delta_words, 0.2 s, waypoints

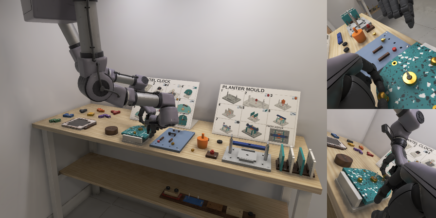R -55 432 1035, -25 91 32, -20 -37 91, 3, tips 15 33 124, 22 60 126, 5 43 74, -11 40 66, -27 38 59. L -90 459 1220, -12 99 -10, -85 -5 52, 3, tips 16 -32 109, 22 -57 109, 5 -44 66, -12 -41 59, -28 -39 53. Base. Camera 511, 1 28 96, 100 -2 0

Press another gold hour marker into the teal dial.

R left 6 down 1 away 9 tipaway 2 cw 1 tipleft 2 close 1t500500500i500500500m500500500r500500500l500500499 L right 0 close 3t501497499i500503498m500500500r500500499l500500500 B500500500
